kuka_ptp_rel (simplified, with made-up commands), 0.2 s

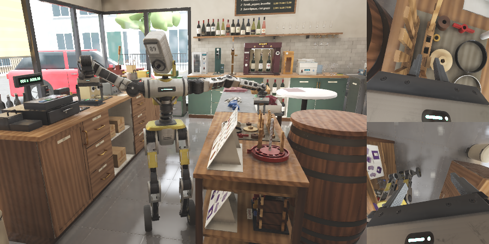R joints 19 122 -5 102 123 -98 8, 303 -453 376, 0 0 -100, 0 -100 0, 110. L joints 83 120 -112 38 -35 87 -112, 27 731 147, 48 -20 -85, -38 -93 0, 30. Torso joints 425. Base. Camera 1791 -193 645, -94 17 -28, 18 98 -2

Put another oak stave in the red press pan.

L: PTP_REL {A1 0.42, A2 -0.11, A3 -0.51, A4 -0.18, A5 0.03, A6 -0.12, A7 -0.17}
